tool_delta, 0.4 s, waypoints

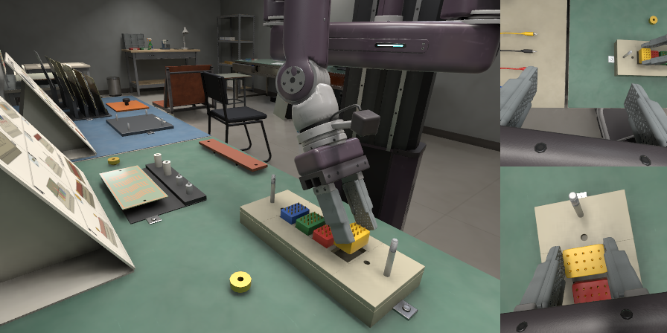R 152 248 363, 33 84 -44, -81 1 -59, 43. L 392 -27 262, -51 82 -28, -47 0 88, 94. Base. Camera 324, 1 39 92, 100 -2 0

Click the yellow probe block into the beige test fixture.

R495501508499500499491 B500500500
